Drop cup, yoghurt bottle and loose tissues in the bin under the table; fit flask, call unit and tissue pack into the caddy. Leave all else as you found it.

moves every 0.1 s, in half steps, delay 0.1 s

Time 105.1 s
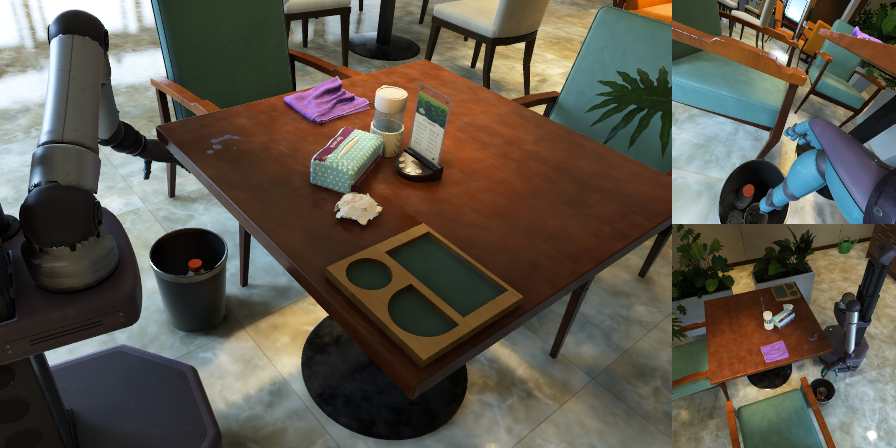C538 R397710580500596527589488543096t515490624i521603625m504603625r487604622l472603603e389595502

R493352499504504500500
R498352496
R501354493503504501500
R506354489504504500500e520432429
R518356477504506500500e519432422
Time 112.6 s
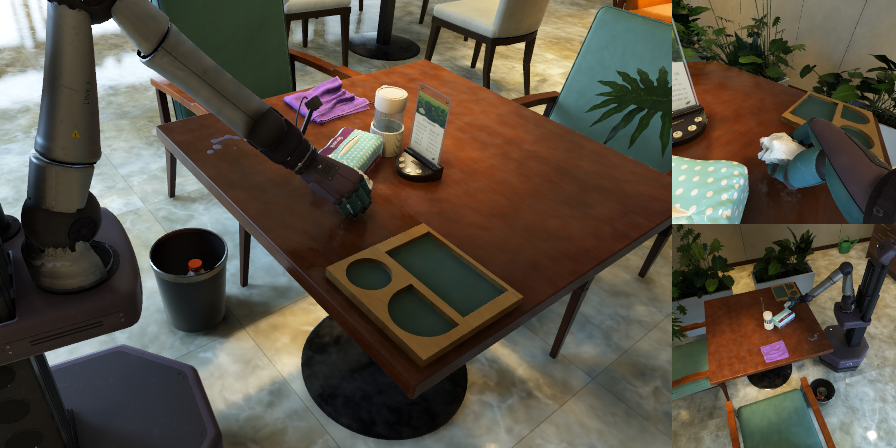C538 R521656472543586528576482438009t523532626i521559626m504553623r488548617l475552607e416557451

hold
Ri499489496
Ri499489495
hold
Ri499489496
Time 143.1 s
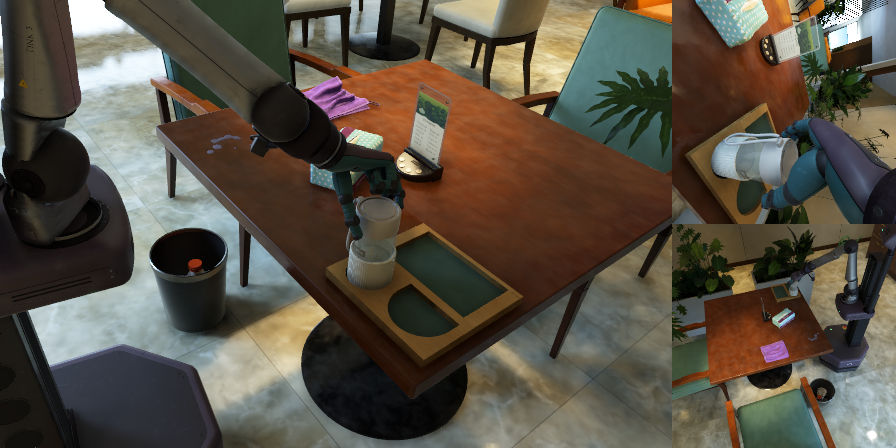C538 R523628423543584467562499578093t515492624i524600625m506601625r490541558l478540554e417530426

Rm500499500l501499504
Rm500498501r500500502l501499504
Rr500500502
Rt500501500r500500502
Rr500500502l500500501
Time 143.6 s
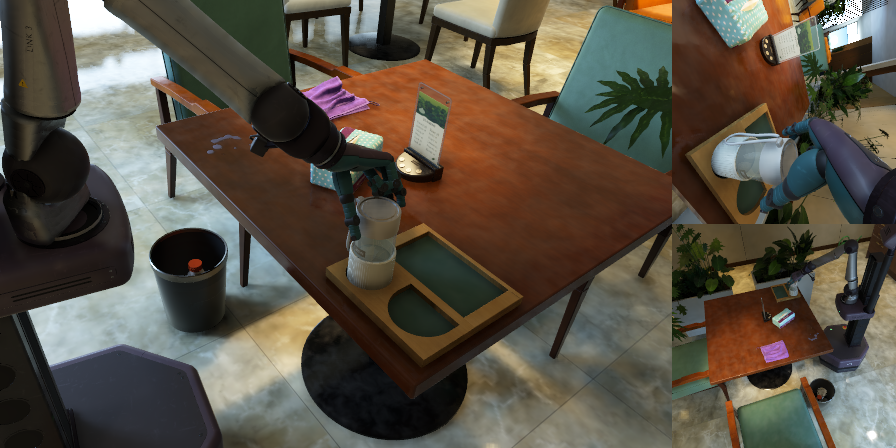C538 R523628423543584467562499578096t515491624i524602625m506603625r490540563l479539559e417530426

Rr500500502
Rr500500502
hold
R498494501t500507501i500495500m500495500
R492470506t500514501i500489500m500489500
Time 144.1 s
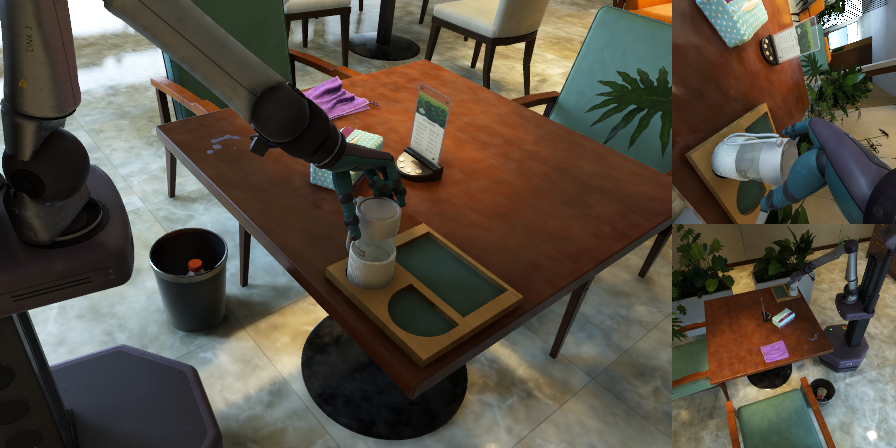C538 R523628423543584467562499578095t515492624i524602626m506603626r490540566l478539559e417530426

R484438513i500489500m500489500
R480404526t500509500i500490500m500489500
R480384541t500509500i500489500m500488500
R492380564500498500500t500510500i500490500m500488500
R505384583t500509500i500490500m500488500
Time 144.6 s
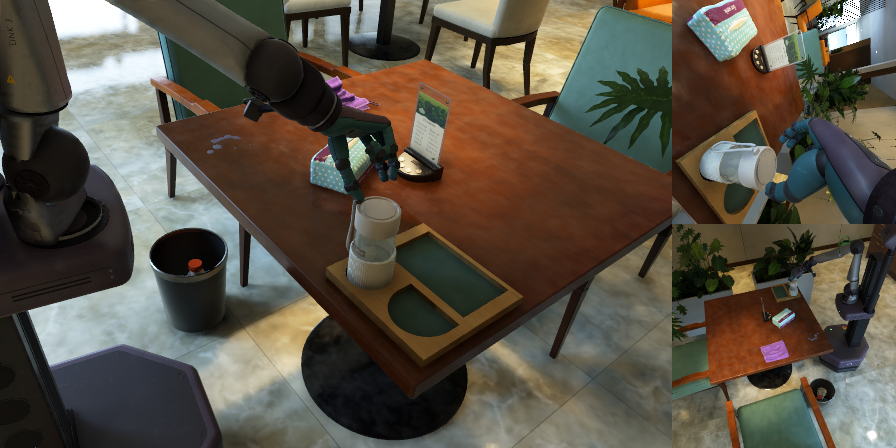C538 R520613428543584467562499578059t515510625i524583626m506584626r490540566l478539559e407528428

R518396599t500508500i500495500m500495500
R527406610502500499500t500501500i500495500m500496500
R534420620t500498499i500498499m500499499
R539432627502502499500t500505499i500495499m500495499r500500499
R541446632503506501500t500503500i500499500m500499500r500500501
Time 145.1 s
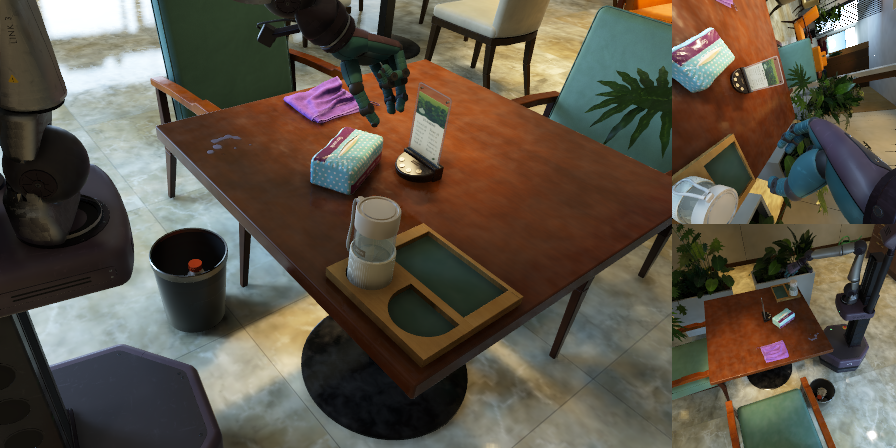C538 R525593449543584468561498579043t515516625i524574625m506575625r490540566l478539559e402528428

R544456635503508501500t500507499i499497500m500497500r500500499l501500499
R548468638503510501500t500499500i500502500m500502500r500500501l501500500
R550476639503510501500t500499500
R550484639501512502500
R552490639501514502500
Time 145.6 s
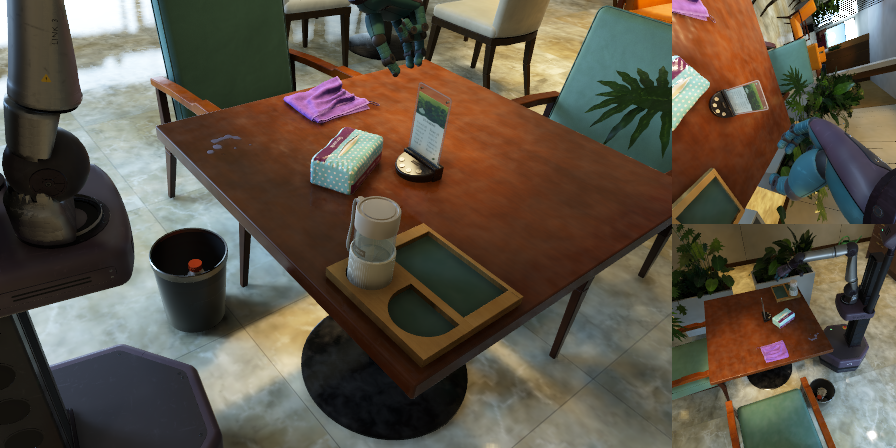C538 R535586477540585467566499575039t515520624i524574625m506574625r490540566l479539559e416530435

R553498640501516502500
R554506638503516501500
R557520634503520501500
R558536627502522499500
R558562612500526500500
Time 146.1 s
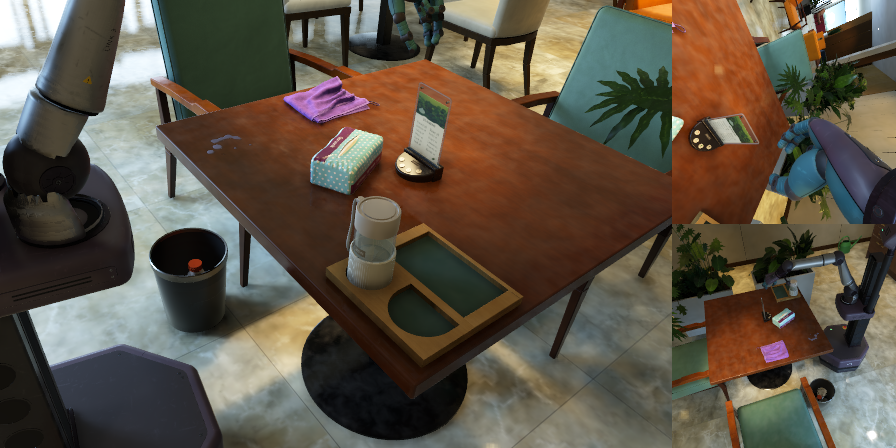C538 R546587505534586463574500567040t515520624i524575625m506575625r490540567l479539559e434539453

R554584590500524500500
R542592554500518500500
R528586521502510499500
R513558501
hold
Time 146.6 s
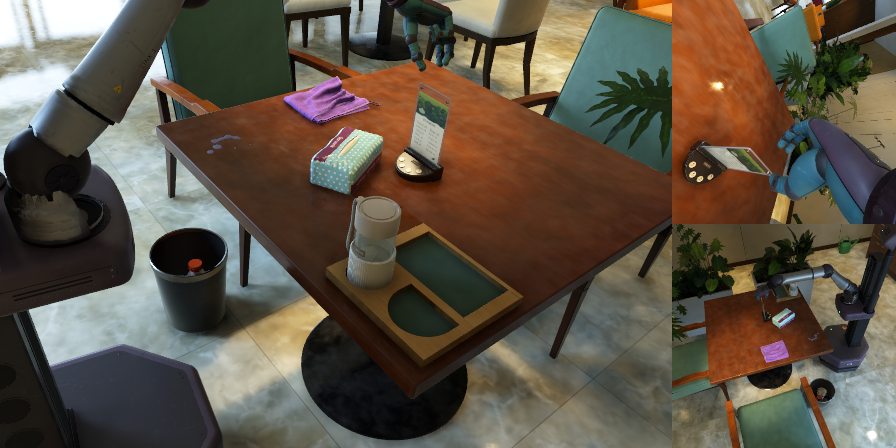C538 R555602519528586459582500557040t515520624i524575625m506575625r490540567l479539559e447555470

hold
hold
hold
hold
hold
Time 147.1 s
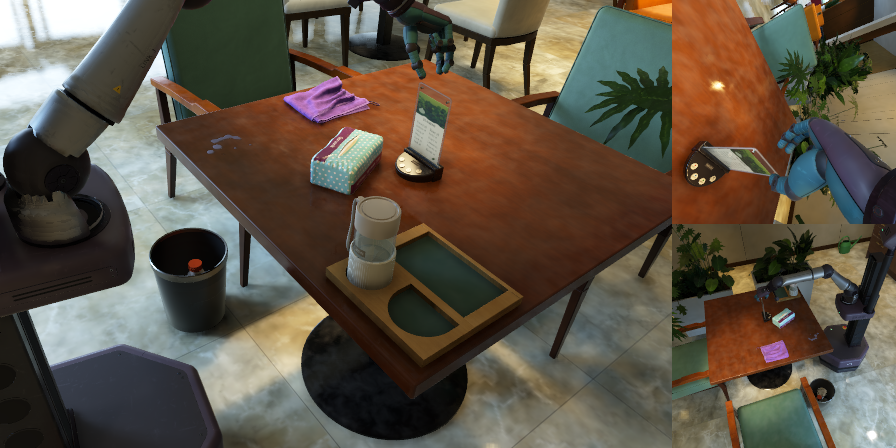C538 R555606519529587459583499556040t515520624i524575625m506575625r490540567l479539559e447556470

hold
R499498494
hold
hold
hold
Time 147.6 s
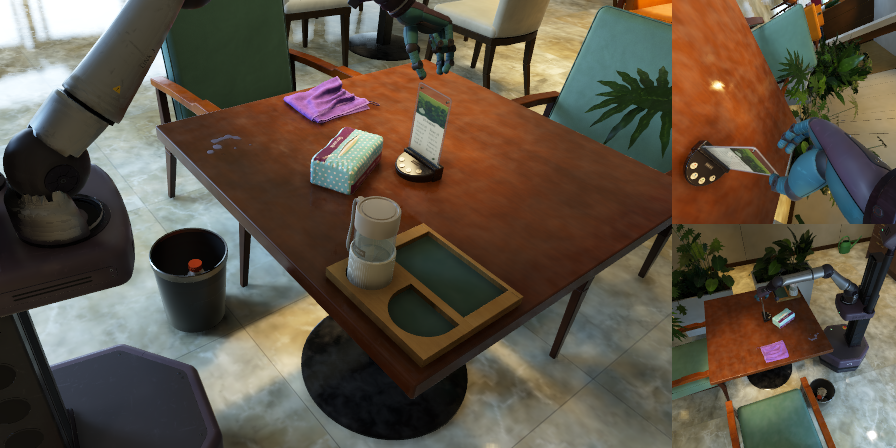C538 R556606518529587459583499556040t515520624i524575625m506575625r490540567l479539559e447556470

hold
Rt500498500i500501500
Rt500492501i500509502m500505501r500499504l500500501
Rt500481501i499518502m499515502r499501525l501496512
Rt500474499i498526499m498524501r497527550l499510538
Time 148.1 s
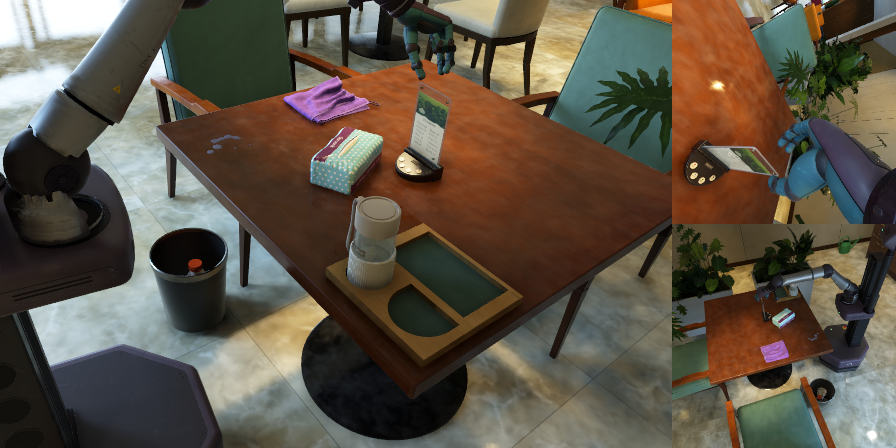C538 R556606518529587459583499557050t515515625i524581627m506578626r490539570l479538561e447556470

Rt500479498i497518498m498524499r497557548l493542546
Rt500486497i498511497m499516498r499556526l491563528
Rt500494499i499504499r500534504l494552503
Rr500516498l500522495
Ri500503499r500510498l501509495
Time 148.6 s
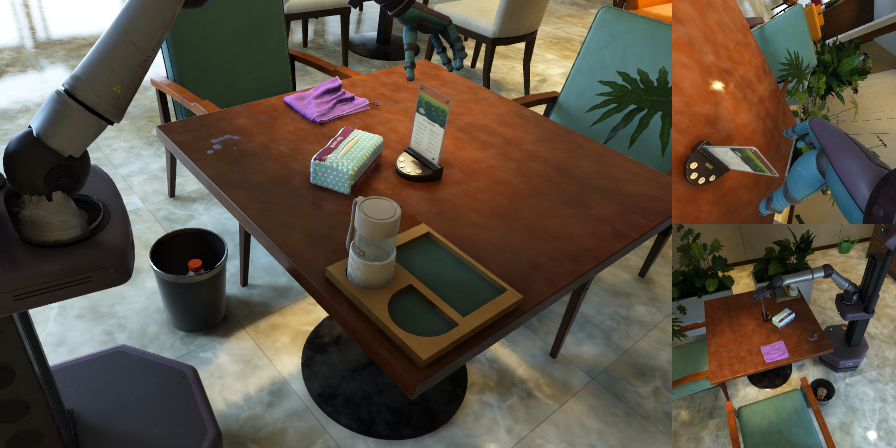C538 R556606518529587459582499557096t515488623i521603625m504605625r488599623l472598606e447556470

hold
hold
R501520493t500511501i500488500m500487500r500488500l500489505
R505542491500502500500i500488501
R506558489t500514501i500488500m500488500r500488500l500489504
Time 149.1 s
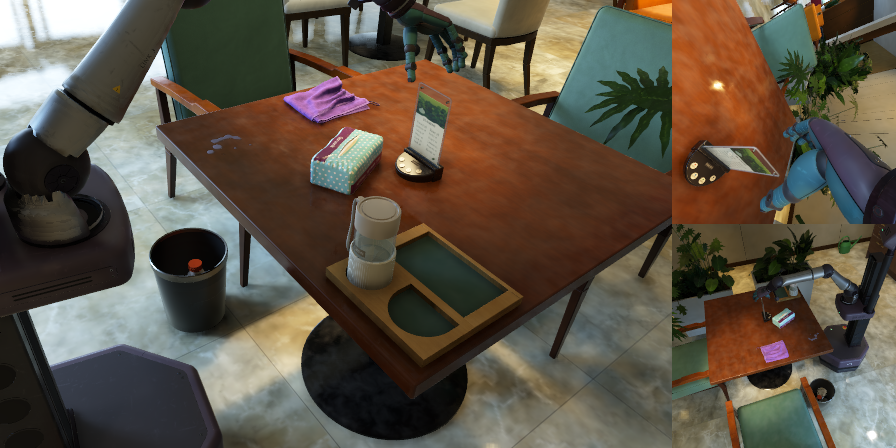C538 R556607518529587459582499557088t515495624i521596626m504598625r488599622l473595607e447556470

R506562489t500512500i500489500m500488500r500488500l500488501
R505558487t500512500i500489500m500488500r500488500l500488500
R505550487t500512500i500489500m500488500r500488500l500492500
R504534490t500511500i500491500m500490500r500490500
Ri500496500m500498500r500494500
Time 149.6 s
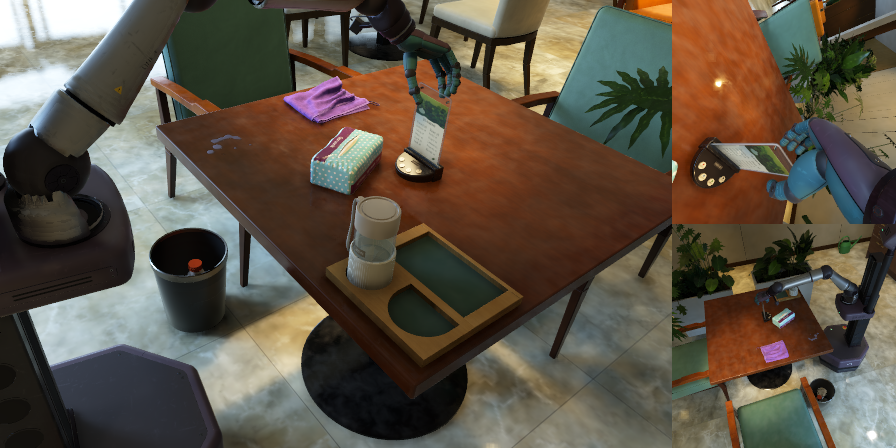C538 R557619516528587459583500556051t515513625i521579626m504579625r488580622l473578609e448557471

Rt500501500i500497500m500497500r500496500
Rt500505499i500495499
Rt501519496i500487498m500493499r500499500
Rt500507499i500496500m500498500
Rt501509501i501492501m499492502r499491501
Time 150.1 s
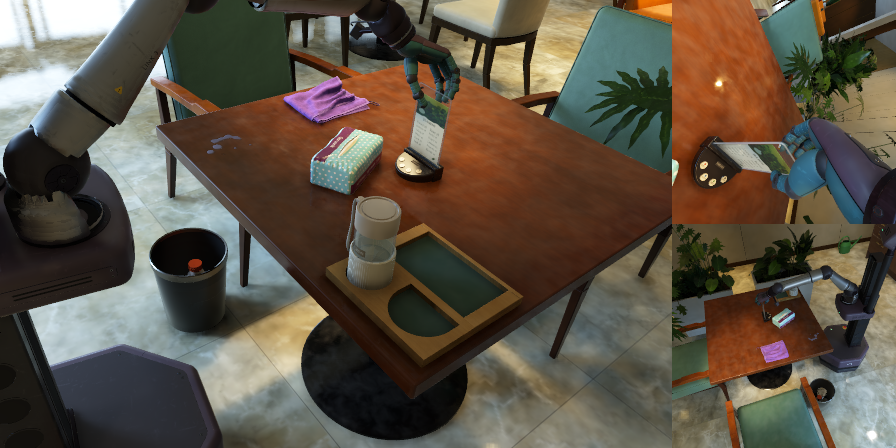C538 R557620516528587459583499556026t516529623i521567624m505572625r488575622l473577610e448558472

Rt501511501i501492500m499492501r498492502
Ri500492500m499491500r499492501
Rt501508500i499492500m500489499r501490500
Ri499492499m501489498r501489499
Ri500492498m501491498r501491498
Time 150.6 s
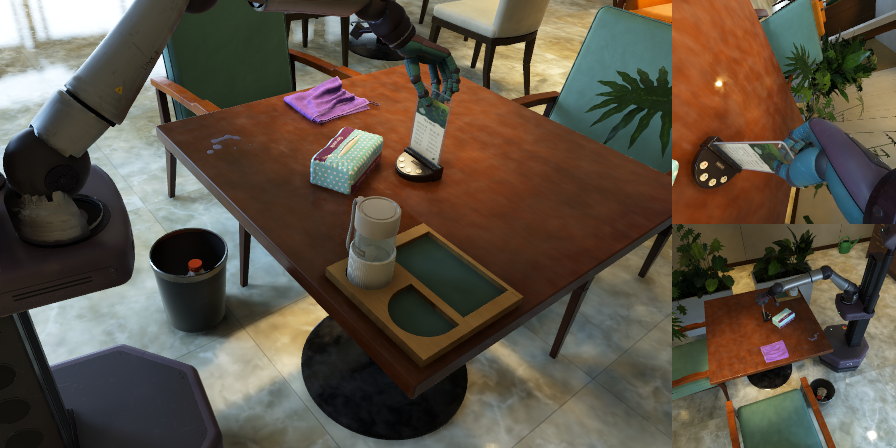C538 R557620516528587459583500556003t517540624i521558626m504559626r487562623l472577610e448558472

R499498498t500503499i500489496m501493497
Rt499505498i499487495m500491496
Rt499508496i499487495m500490495
Rt499513495i499488495m500490495
Rt500519493
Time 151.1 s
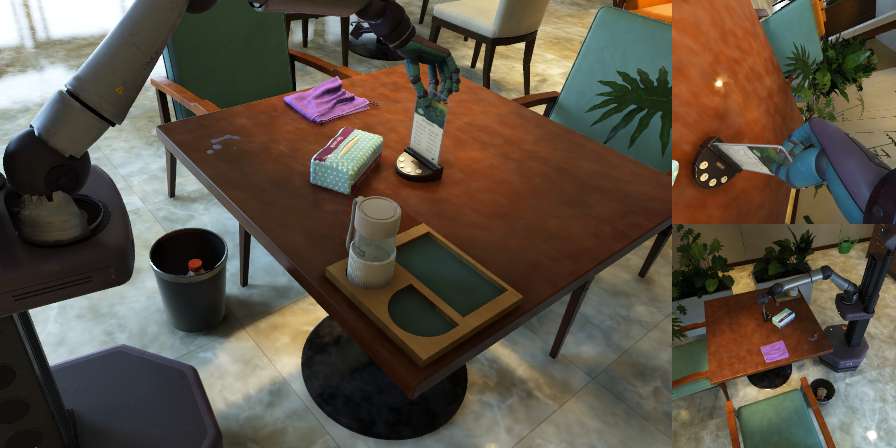C538 R557620516528587459583500556000t516536625i522551624m504551623r488555621l473577610e448558472

Rt500524491i498491495m501494496
hold
hold
hold
hold
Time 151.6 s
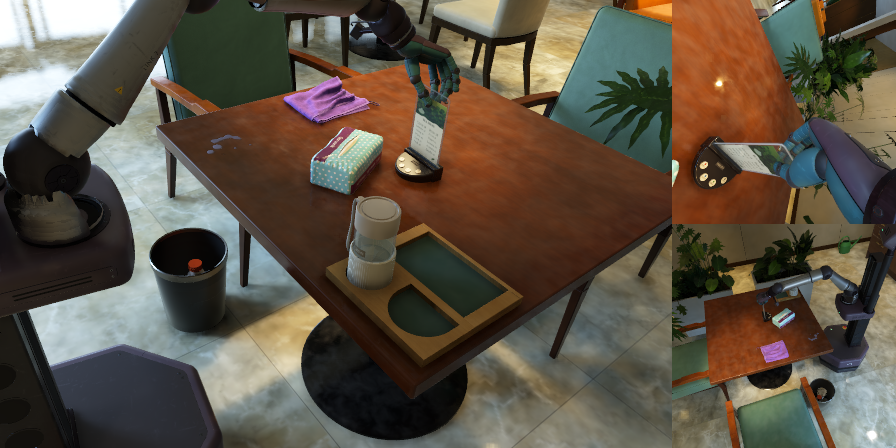C538 R557620516528587459583500556000t516538624i520553624m503553624r488555621l473577610e448558472

hold
R499468498
R498438494
R498402479
R498386460
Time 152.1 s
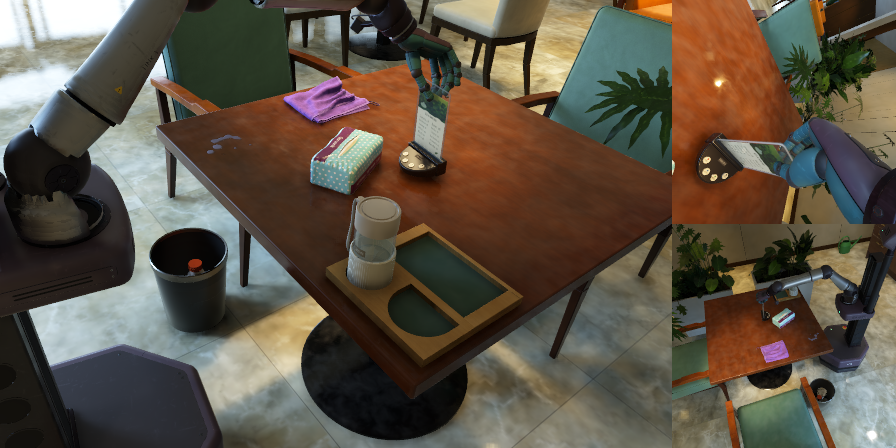C538 R557615516528587459583500556000t516539624i520553624m503552623r488555621l473577610e448557471

R500390428503498501500
R500402402
R500424378504498500500
R500438367
R500454361504500500500
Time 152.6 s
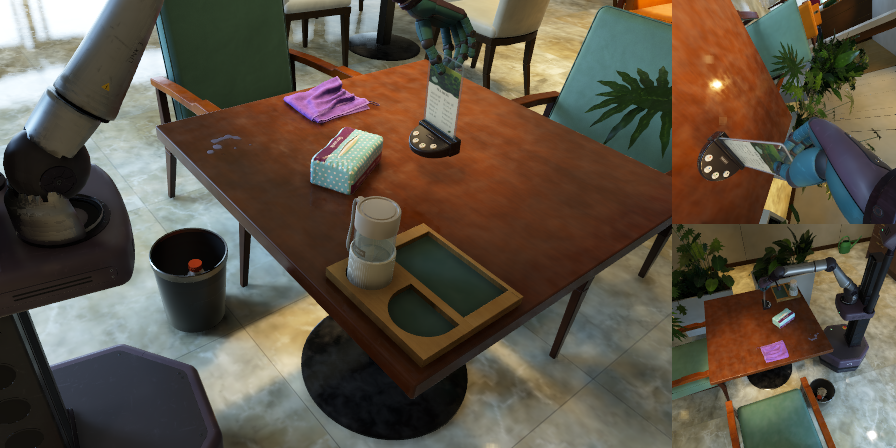C538 R558596499529587460582499557000t516539624i520553624m503552623r488555621l473577610e444548460

R500462357
R500472357504500500500
R501478354
R501482354504498500500
R501486354
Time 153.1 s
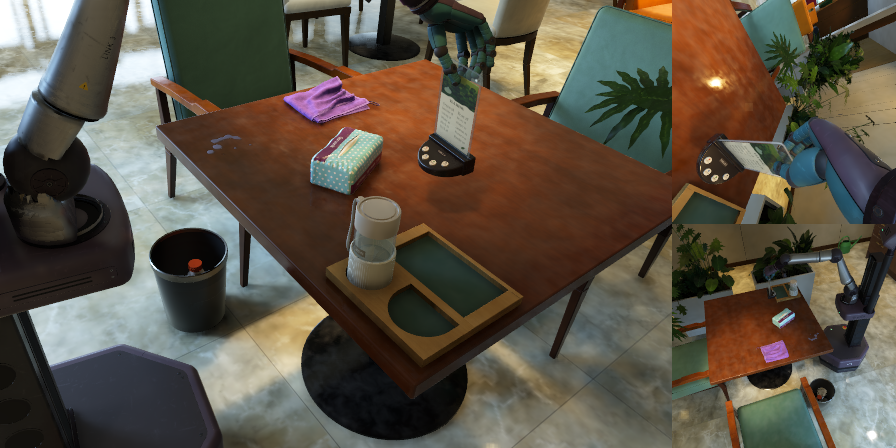C538 R558590471529588463582497557000t516539624i520553624m503552623r488555621l473577610e439539445

R501488354504498500500
R500492352
R498496353504500498500
R497496354504500498500
R490500354504500500500
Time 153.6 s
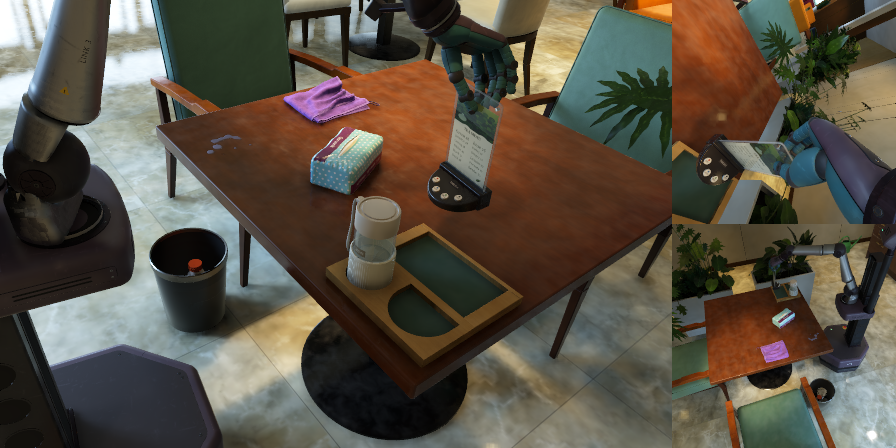C538 R558589441529589465582496558000t516539624i520553624m503552623r488555621l473577610e435536432

R485504357504498500500
R473512359504498500500
R458520366504498498500
R438536381504500498500
R425554401504500498500
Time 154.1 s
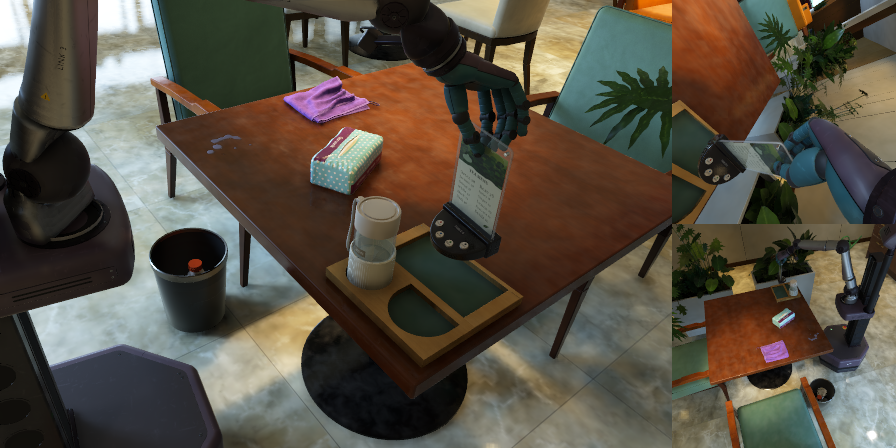C538 R555590416529590468581494558000t516539624i520553624m503552623r488555621l473577610e431534420

R431580429504500500500
R447596453
R469596474
R485578489
R492548497
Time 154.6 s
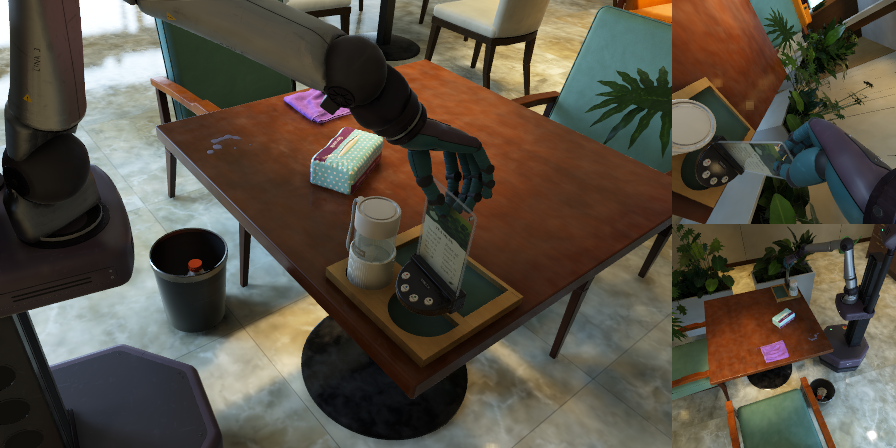C538 R543608401530591470581492558000t516539624i520553624m503552623r488555621l473577610e425533414

hold
hold
hold
hold
hold
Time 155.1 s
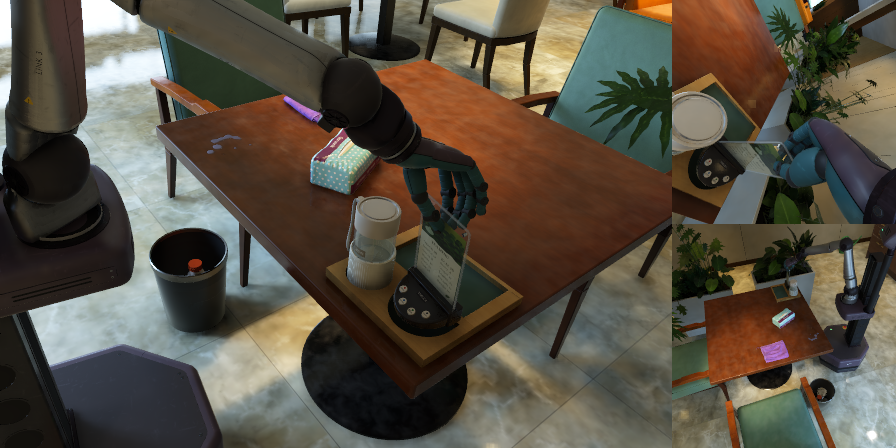C538 R543613401530591470581493558000t516539624i520553624m503552623r488555621l473577610e426534413

hold
R497498503
hold
hold
hold
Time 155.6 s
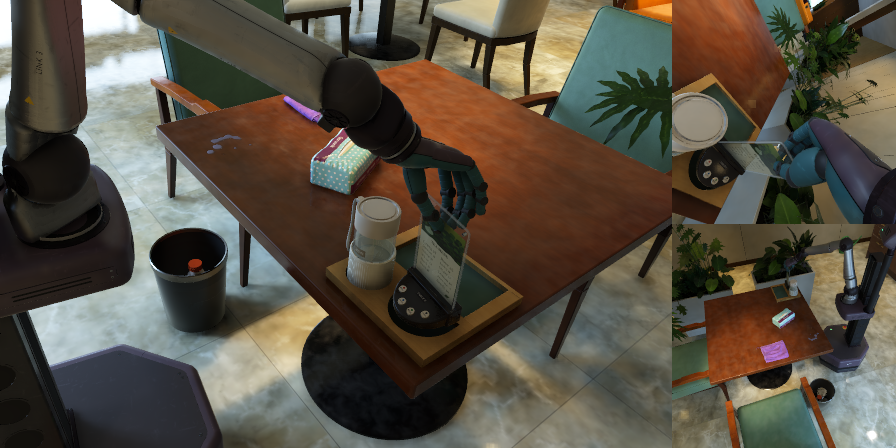C538 R543613401530591470581493558000t516539624i520553624m503552623r488555621l473577610e426534413

hold
hold
hold
hold
hold
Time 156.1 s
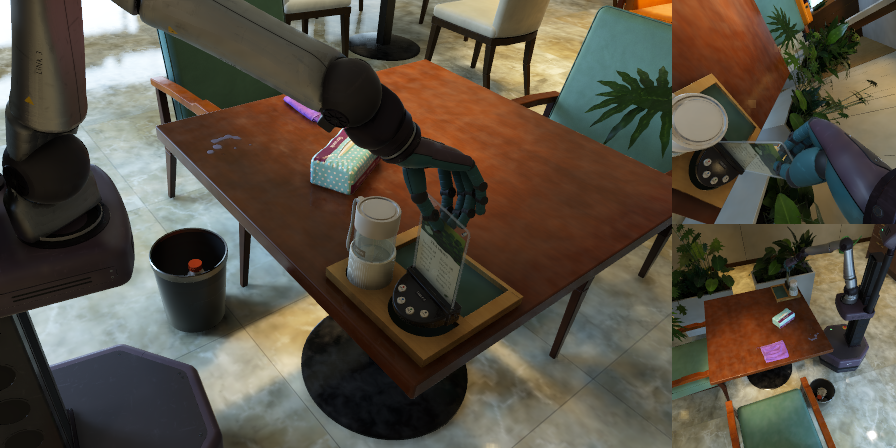C538 R543613401530591470581493558000t516539624i520553624m503552623r488555621l473577610e426534413

hold
hold
hold
hold
hold
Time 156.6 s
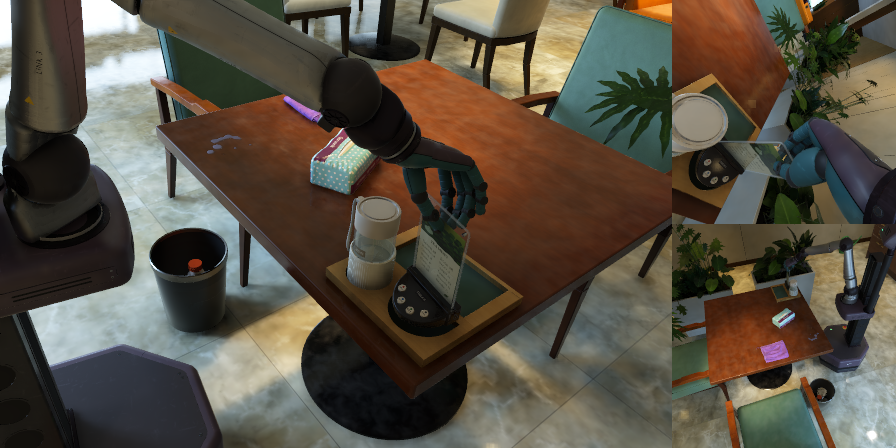C538 R543613401530591470581493558000t516539624i520553624m503552623r488555621l473577610e426534413

hold
hold
R496502500500494500500
R493506499500490500500
R493508499500490500500
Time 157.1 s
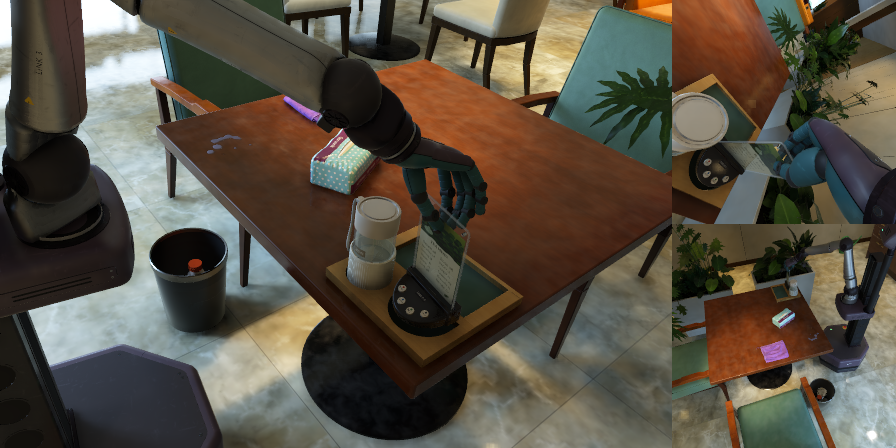C538 R543613401530591470580493559000t516539624i520553624m503552623r488555621l473577610e426534413

R495508498
R496504495
R496504491
R496502486502498499500
R496502486
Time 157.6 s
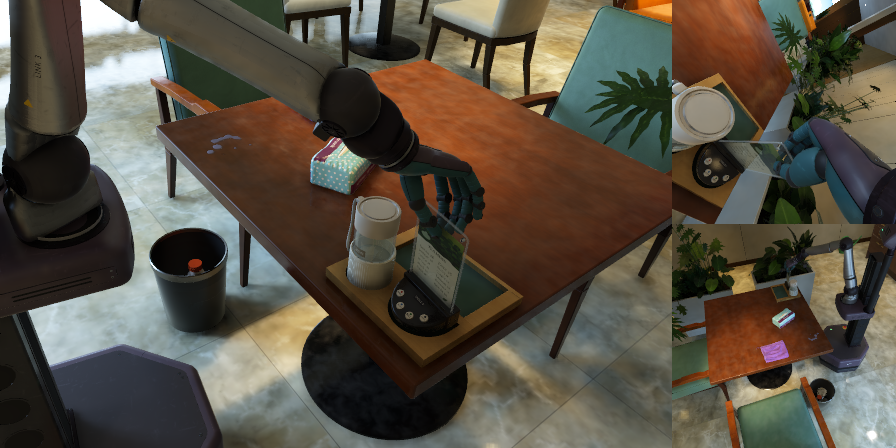C538 R542615400531591471578493562000t516539624i520553624m503552623r488555621l473577610e427534410

R498502490502494499500
R498500494500490500500
R497500497499486498500
R496500500497486497500
R493500503494488496500
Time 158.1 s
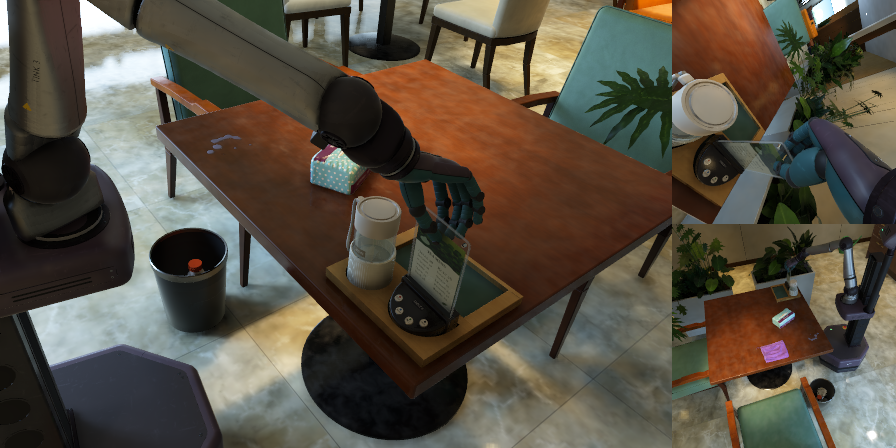C538 R542616399533591474574492567000t516539624i520553624m503552623r488555621l473577610e427535408

R489502509491492495500
R488502514489496494500
R491504519487500495500
R505506526486504502500
R517510530484506509500
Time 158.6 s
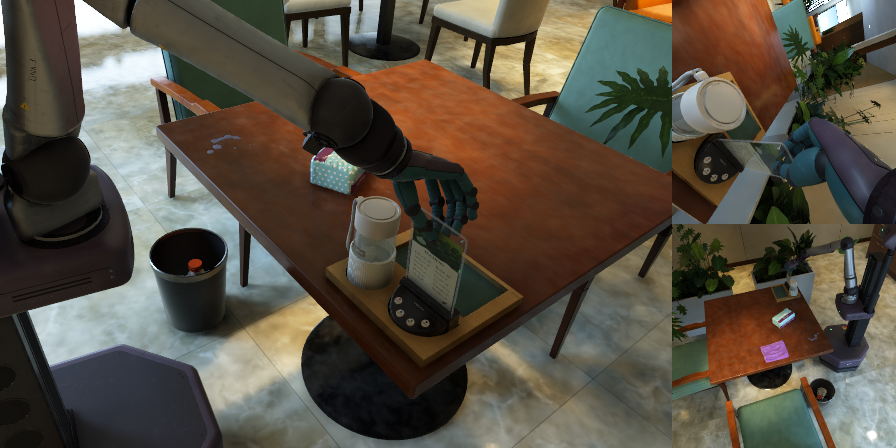C538 R541617401537588469571495570000t516539624i520554624m503552623r488555621l473577610e425534408

R521508528487508510500
R518506521491508508500
hold
hold
hold
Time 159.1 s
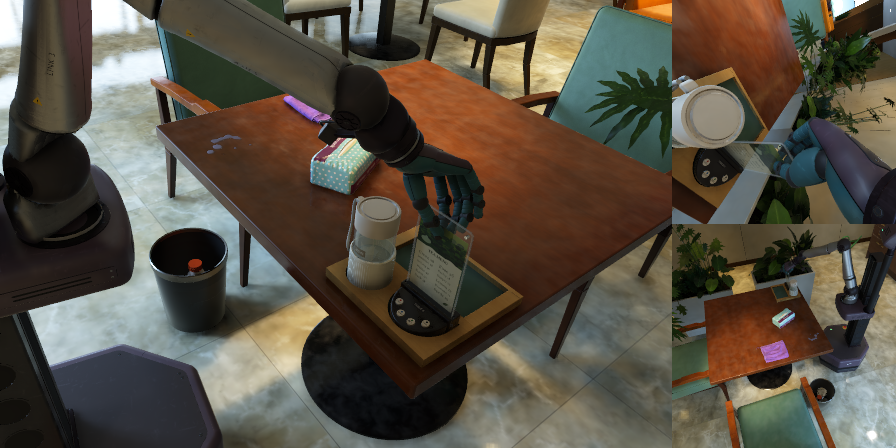C538 R544618405531587461574504567000t516539624i520553624m503552623r488555621l473577610e430535414

hold
hold
hold
hold
R496500500
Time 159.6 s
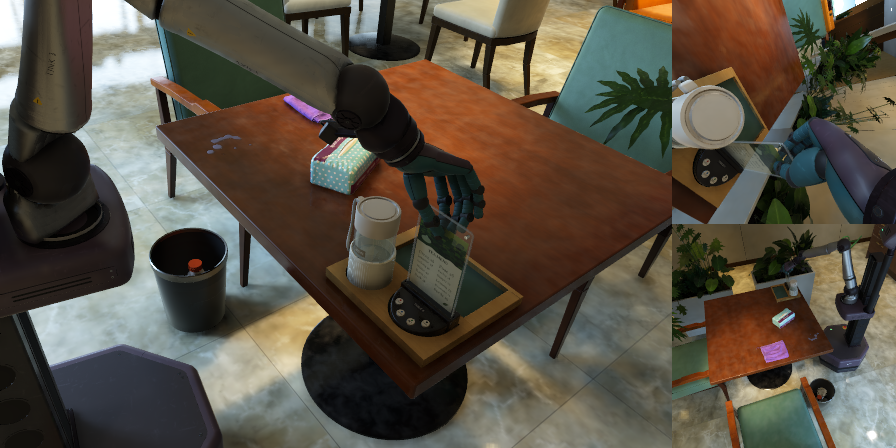C538 R544618405530587461574504567000t516539624i520553624m503552623r488555621l473577610e430535415

hold
hold
R498500501
hold
hold
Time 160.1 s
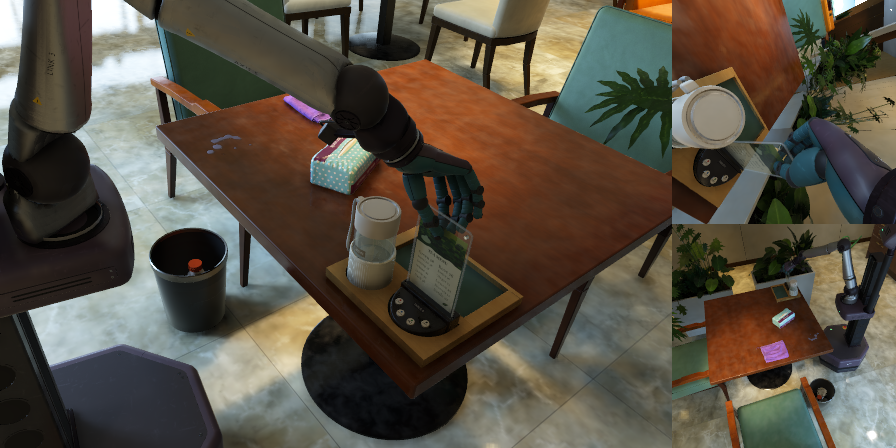C538 R544618405530587461574504567000t516539624i520553624m503552623r488555621l473577610e430535415

Rt499502500i500499500m501500500
R497500499t501500500i500500501m500499500
Rt500498500i500502500m500502500r500502500l500502500
Rt500497499i500504499m499504499r500505500l500505500
Rt500490499i500512500m500512500r500511500l500510500
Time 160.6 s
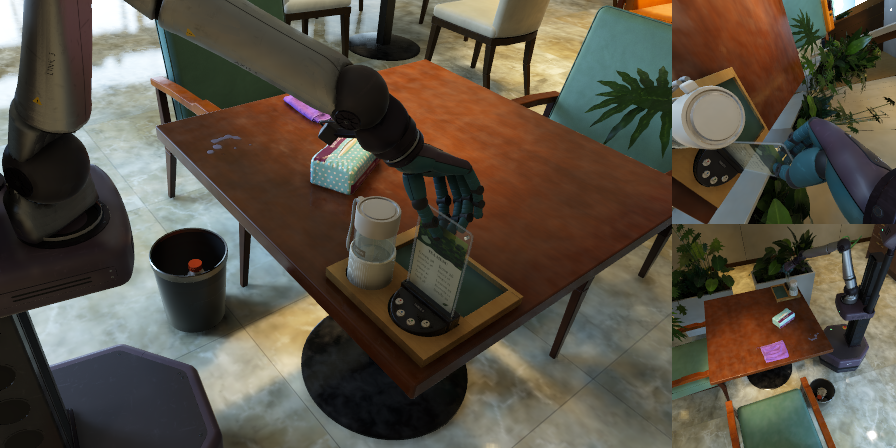C538 R544619405530587461574504567003t516536625i520555625m503554624r488556621l473578610e430535415

Rt500490499i500512500m500512501r500510500l500506500
Rt500493501i501507501m501508502r500507500l500501499
Rm501503501l500496499
Rl500494500
Rm500501500l500494500
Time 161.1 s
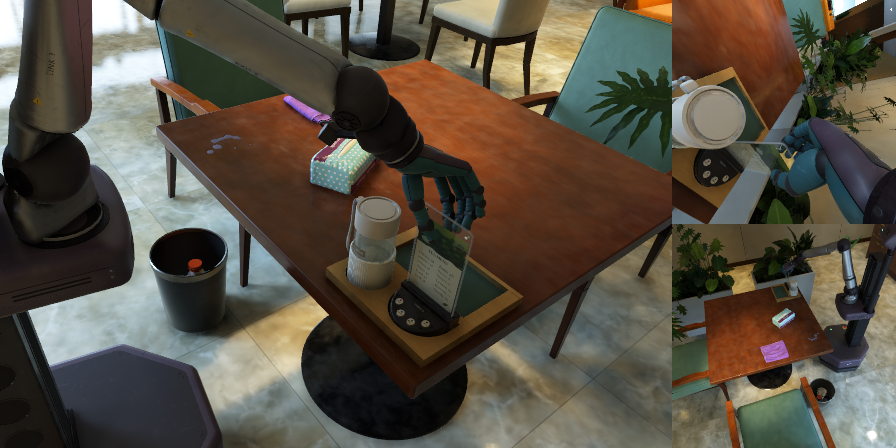C538 R544619405530587461574504567025t515526625i521567625m504566625r488567621l473583609e430535415

Ri500501500l500492500
Rt500500499l500491500
Rl500493500
hold
R498494501t500494500i500506500m500506500r500506500l500505500
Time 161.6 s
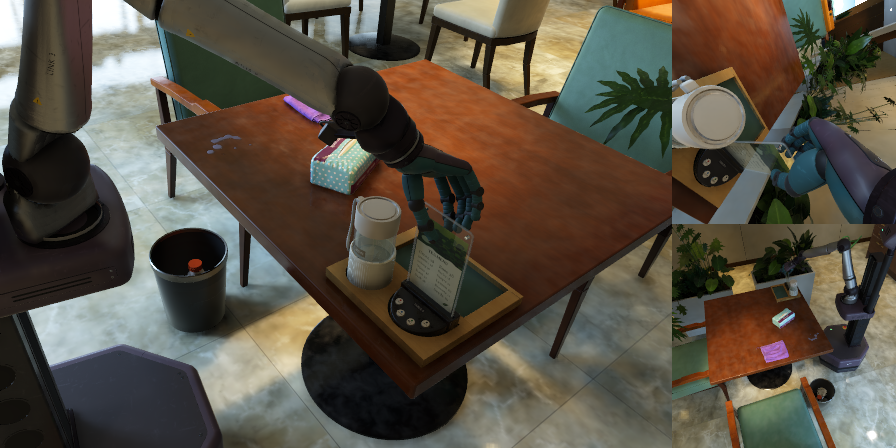C538 R544619405530587461574504567026t515526624i521568626m504567625r488568621l472571609e430535415

R498470501t500482500i500518500m500517500r500517500l500517500
R496440502500498500500t500471500i500528500m500529500r500526501l500522498
R491408510501492502500t500470499i500531498m500526501r500531500l500522495
R485390521499484503500t500479499i500520498m500521500l501513495
R476396536499472503500r500511499l500511495
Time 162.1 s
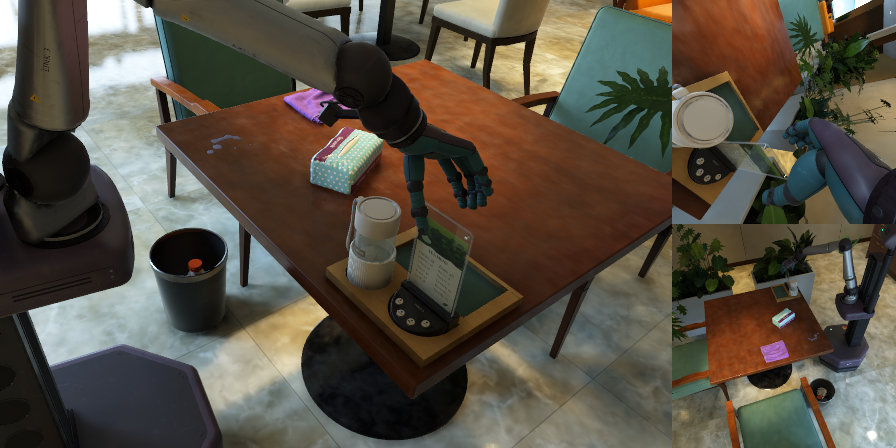C538 R544609406531587462573504568091t515494624i521602625m504598626r487601622l472597606e428534416

R468416548497462503500t500497499
R465440556497456503500
R465454561497454503500
R464466563498454505500
R465472565498452505500
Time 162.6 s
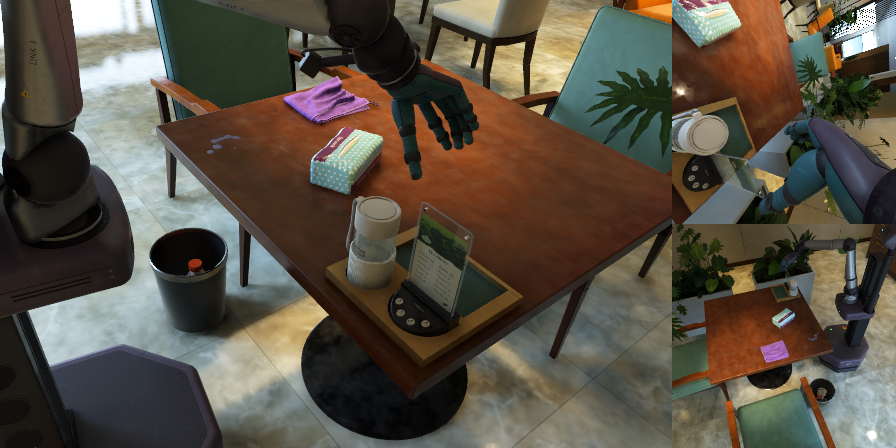C538 R538595416538587469552507585096t515488623i521606624m504606626r487607622l472603603e421531417

R462480568498452505500
R462486570498452505500
R459494578498452505500
R460500584498452505500
R459506593498452505500
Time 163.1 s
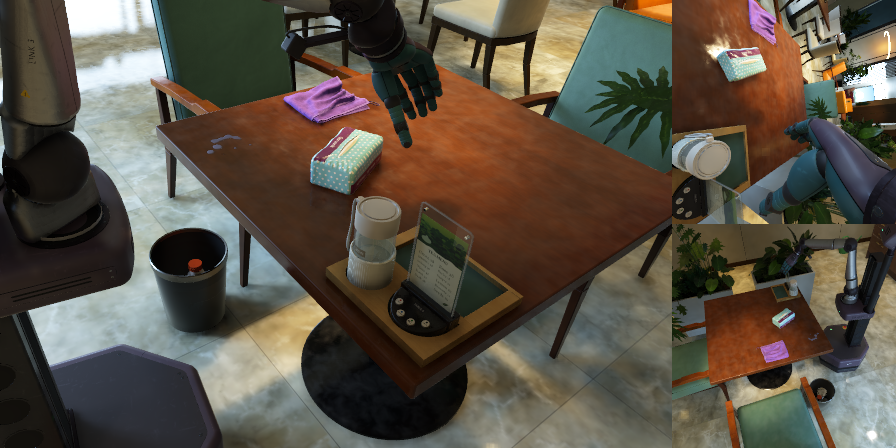C538 R531591431544588481521510597096t515488623i521606624m504606626r487607622l472603603e419531418

R457514599498452505500
R456522606500452504500
R454530611500452504500
R453536615500452504500
R454542617500452504500
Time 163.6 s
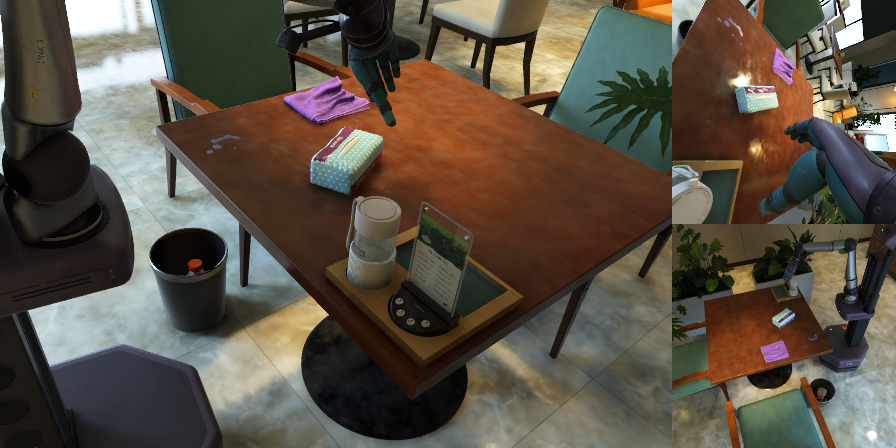C538 R523595453545589495487512598096t515488623i521606624m504606626r487607622l472603603e420531419

R458546616500452504500
R460548610500452504500
R464550604500452504500
R467550597499452503500
R471550586499452503500
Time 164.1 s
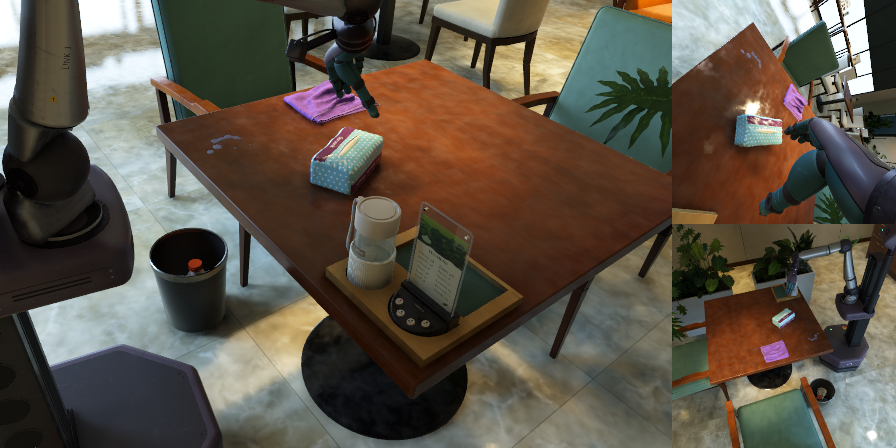C538 R515605476541591509454512588096t515488623i521606624m504606626r487607622l472603603e428533419

R476550577497452503500
R481552569497452503500
R485554561495452504500
R489558557494452502500
R492562553494454502500
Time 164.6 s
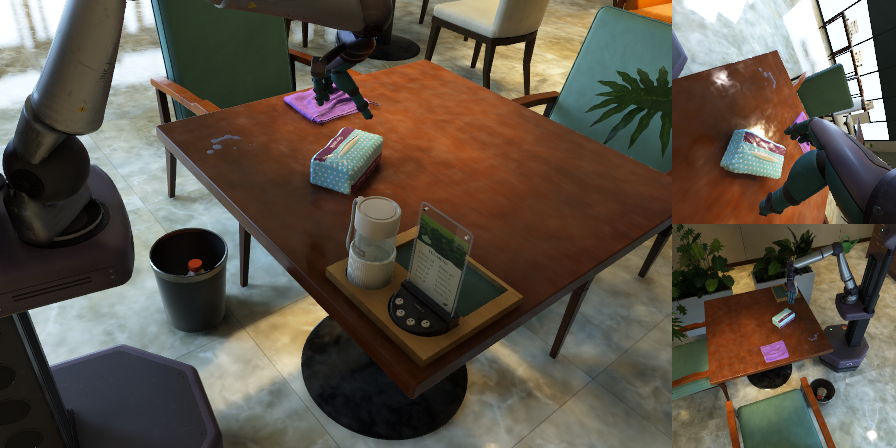C538 R511616492534592520427512568096t515488623i521606624m504606626r487607622l472603603e441539421

R496574552494454502500
R501584549496458502500
R506586541496470502500
R510578528
R506554515500494500500
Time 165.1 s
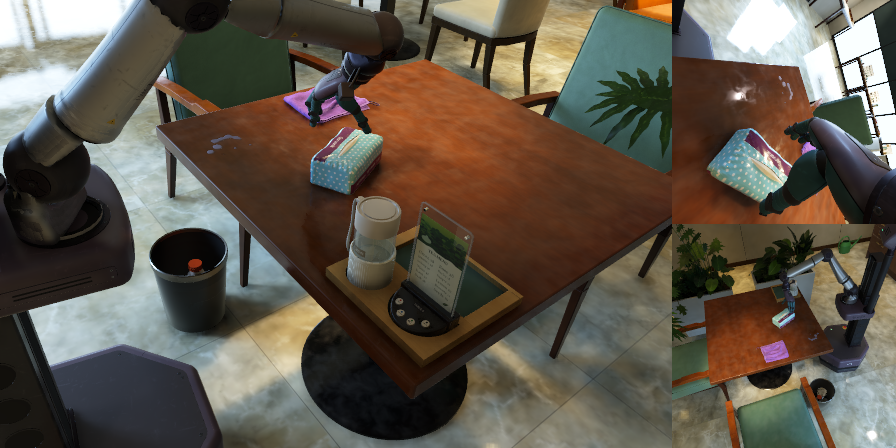C538 R511632502526593525411513544096t515488623i521606624m504606626r487607622l472603603e457550428

hold
hold
hold
hold
hold
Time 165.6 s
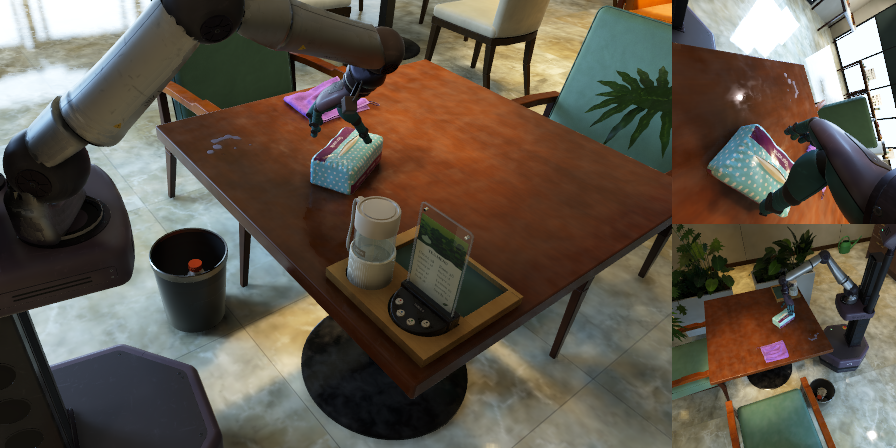C538 R511637503526593526411513543096t515488623i521606624m504606626r487607622l472603603e461553429

R499498498
R501498497
hold
R501498497
hold
